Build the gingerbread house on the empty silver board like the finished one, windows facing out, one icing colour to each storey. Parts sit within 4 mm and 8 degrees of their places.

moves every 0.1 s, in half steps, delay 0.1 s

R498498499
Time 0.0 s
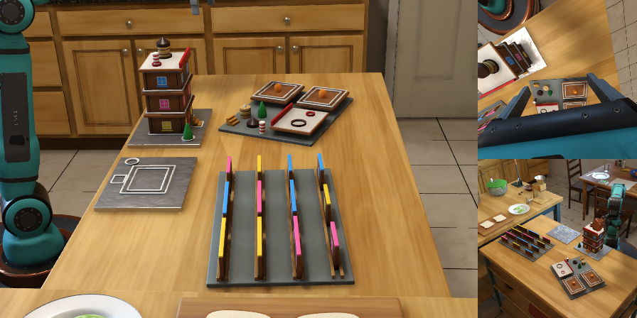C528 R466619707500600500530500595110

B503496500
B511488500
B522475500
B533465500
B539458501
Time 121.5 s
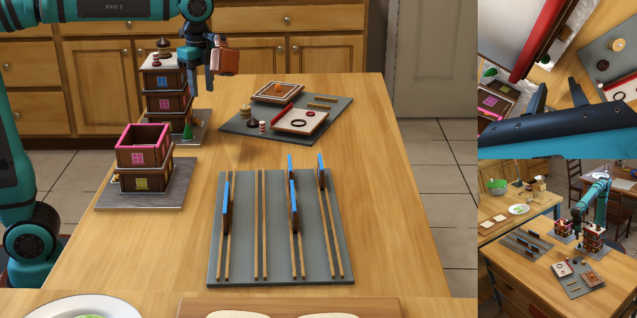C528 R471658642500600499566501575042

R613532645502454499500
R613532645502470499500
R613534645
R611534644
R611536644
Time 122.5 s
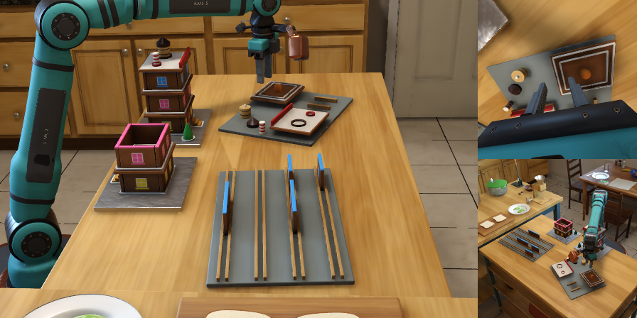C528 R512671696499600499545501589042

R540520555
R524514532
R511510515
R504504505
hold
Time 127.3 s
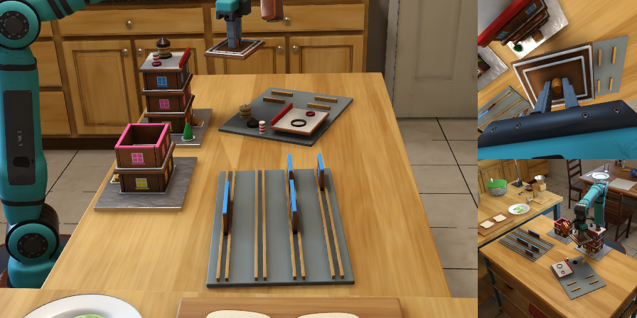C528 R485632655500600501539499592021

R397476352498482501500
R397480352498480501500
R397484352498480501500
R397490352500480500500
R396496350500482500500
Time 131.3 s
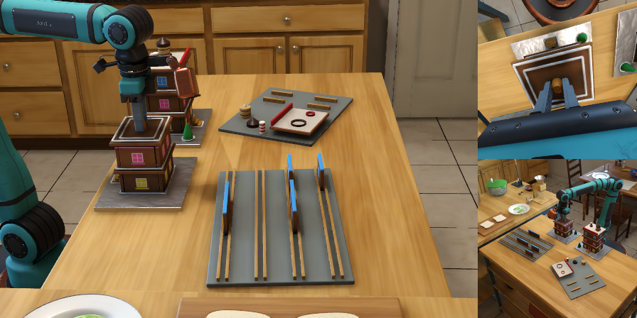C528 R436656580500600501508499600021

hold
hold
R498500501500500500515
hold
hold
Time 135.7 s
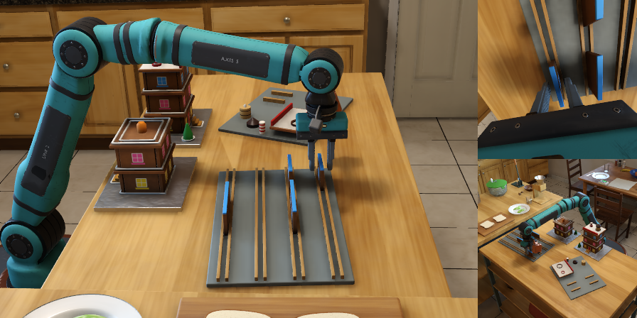C528 R537682571500600500400500502029

hold
hold
R498498499500500500479
hold
hold
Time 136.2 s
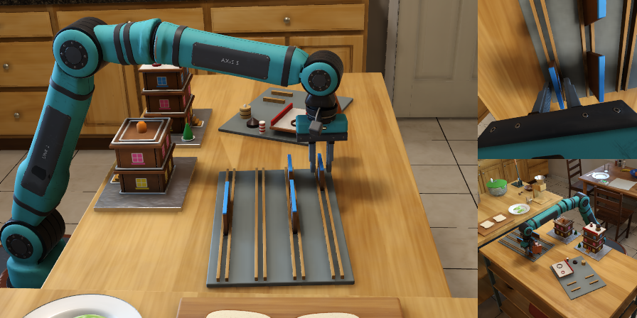C528 R537682571500600500400500502007

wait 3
R498482501
R496464501
R485434505500504500500
R465410509500510500500
R431394519500528500500
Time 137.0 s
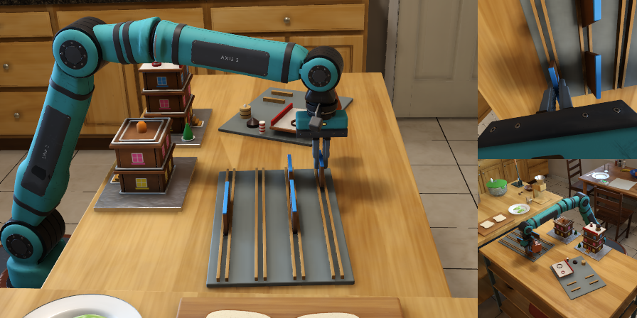C528 R537677571499600500400499503008

R397386527499546498500
R366394534500566500500
R349404539500578500500
R339418540500586500500
R334428544500588500500
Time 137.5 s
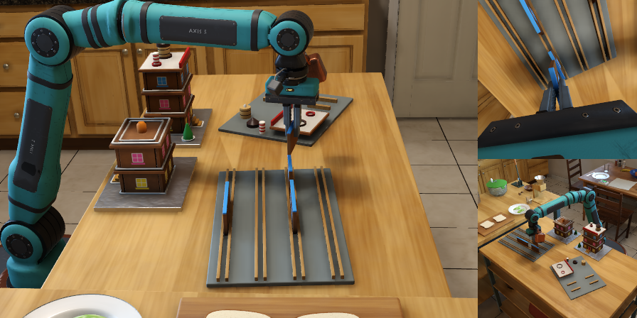C528 R516658576500600500407500537008

R330434545500590500500
R328440546500590500500
R327446544500590500500
R325450545500590500500
R323454545500590500500
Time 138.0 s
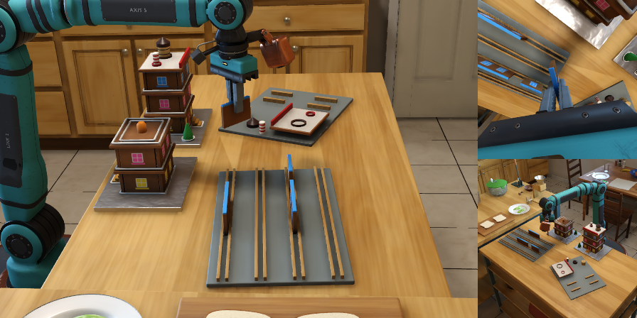C528 R484646584500600500444500583008

R323460545500588500500
R328468546500582500500
R334480544500572500500
R353496538500554500500
R378512533501536502500
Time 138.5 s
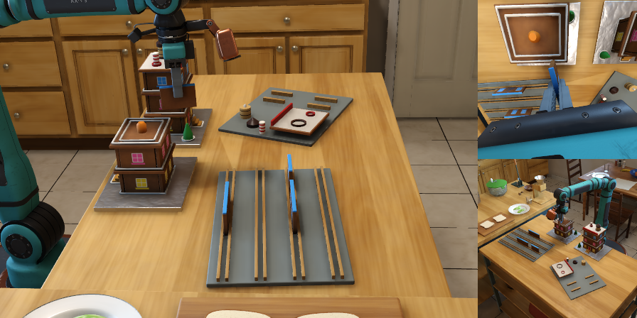C528 R451640592501600500495500600008

R415526522501520502500
R448534514
R473530506
R487520504
R492510502
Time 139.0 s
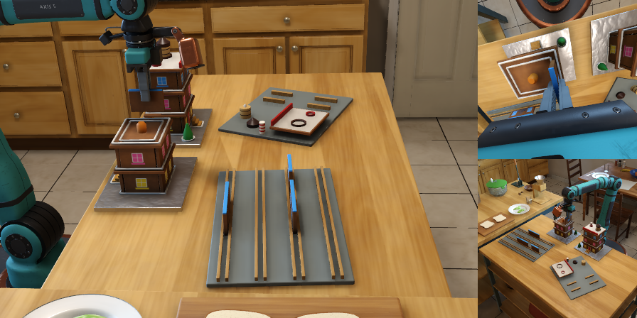C528 R437645595500600500507500600008

hold
hold
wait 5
R498500501
R498504501
R498510501
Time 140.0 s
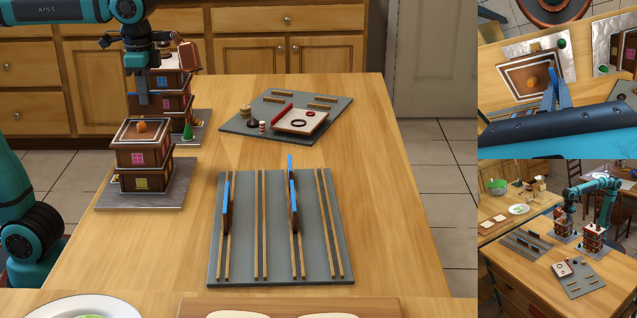C528 R437646596500600500507500600008

R498512499
R498514499
R498514499
R498512501
hold
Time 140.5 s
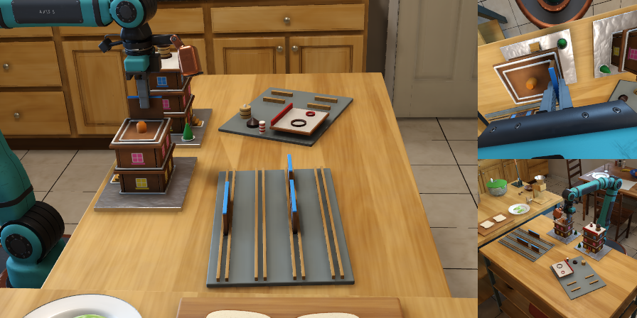C528 R437648595500600500507500600008

hold
hold
R498498501500500500521
hold
hold
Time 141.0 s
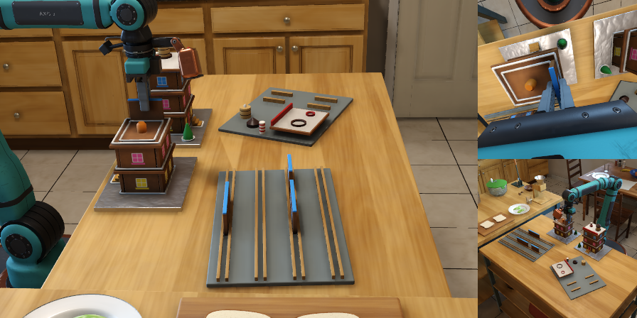C528 R437649595500600500507500600029

hold
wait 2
R498480501
R502460499
R513430496499506498500
R533416490500516500500
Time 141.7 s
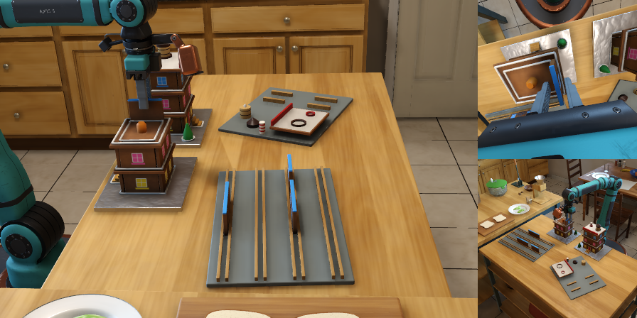C528 R437645595500600500508500600029

R569432479500534500500
R605464468500552500500
R634508459500572500500
R649542453500584500500
R653562452500592500500
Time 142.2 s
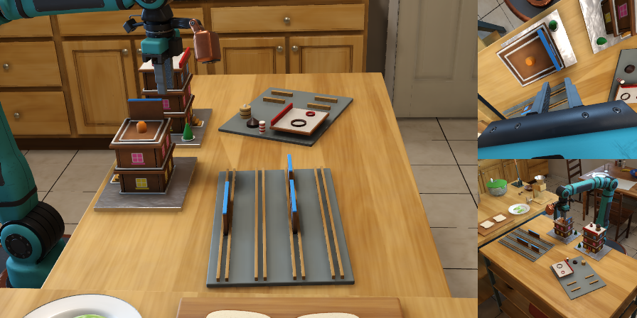C528 R456639590500600500541500591029

R654572451500594500500
R655574453499596498500
R655576453499596498500
R655578453498596499500
R653578454498594499500
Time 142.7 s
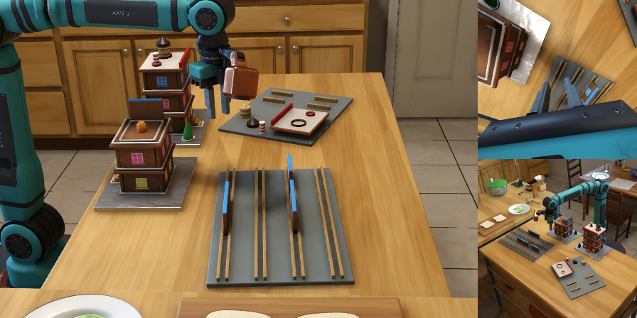C528 R486653581500600500587500550029

R649576455500588500500
R640574458500578500500
R622566461499560498500
R603558467499542498500
R576546475
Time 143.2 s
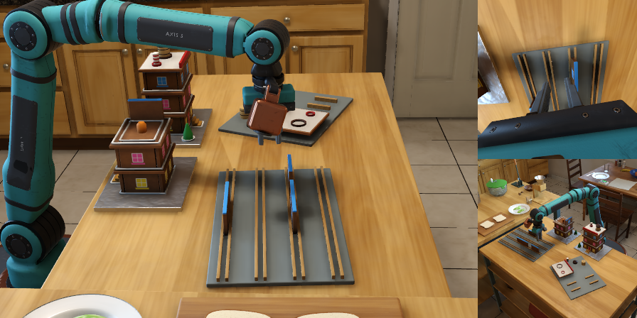C528 R513667573500600500600500503029

R554536484
R531524491500504500500
R513516496
R504508499
hold
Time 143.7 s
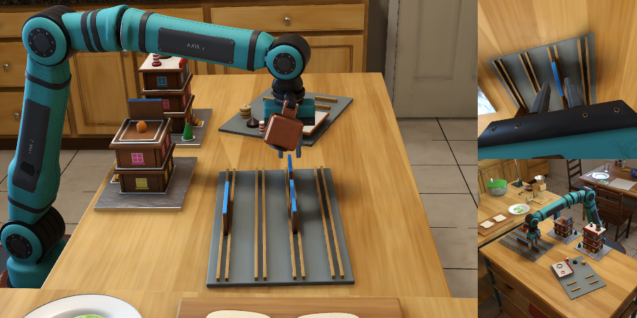C528 R520673571500600500600500498029

hold
hold
hold
R498514501
R498530499
R498546499
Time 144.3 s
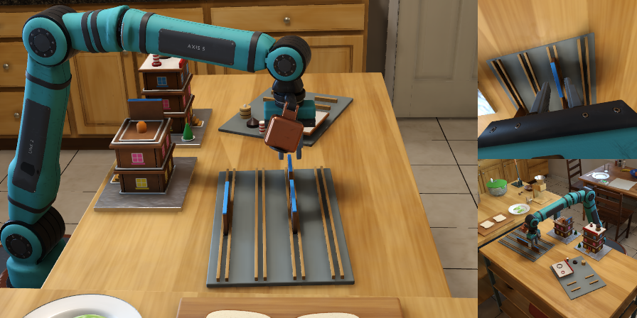C528 R520675571500600500600500498029

R499548498
R498538501
R498526501
hold
hold
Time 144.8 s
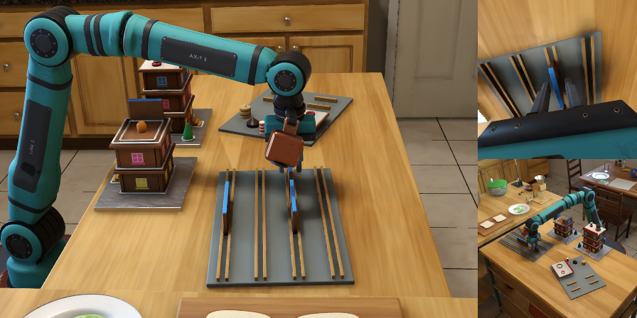C528 R520682571500600500600500498029

hold
hold
R498498501499500498480
hold
hold
R498498501500500500500
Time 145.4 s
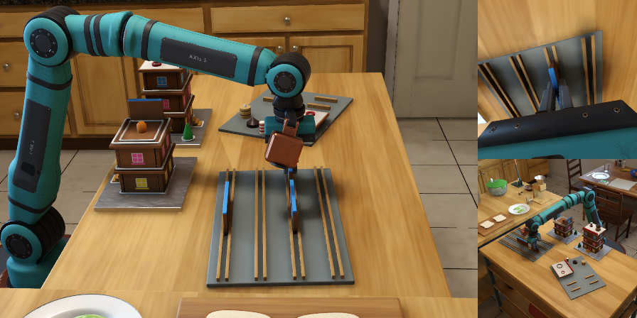C528 R520682571500600500600500498008

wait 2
R498482501
R496466501
R487434500500496500500
R470410499500488500500
R436390496500468500500
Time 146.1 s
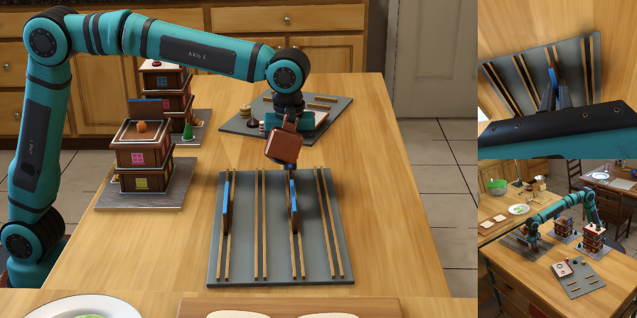C528 R519677571500600500600500499008

R402382494500448500500
R372386493500428500500
R353396492500414500500
R341410494500408500500
R334420492500404500500
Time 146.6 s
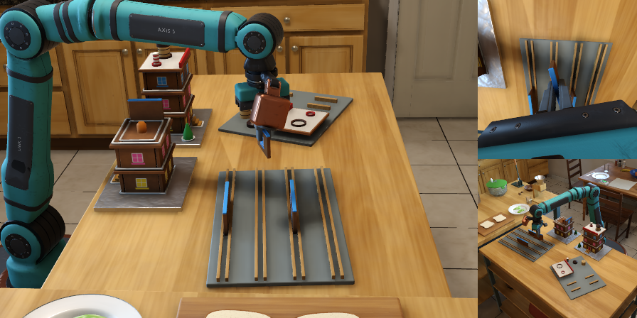C528 R500657569500600500593500537008

R330428491500404500500
R328436491500404500500
R326442492500404500500
R324448493500406500500
R326458492500410500500
